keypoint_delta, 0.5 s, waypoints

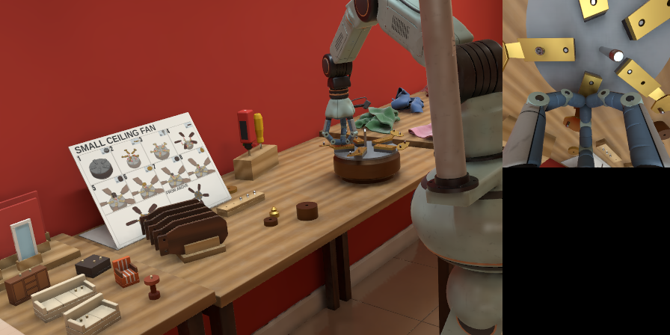R 233 506 1846, -1 100 0, -31 0 -95, 3, tips 0 -10 132, 7 4 132, -9 4 132. Base. Camera 617, -3 29 96, 99 11 0

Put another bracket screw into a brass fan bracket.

R500500499507500517496500483t500491500i509505500m493504500 B500500500
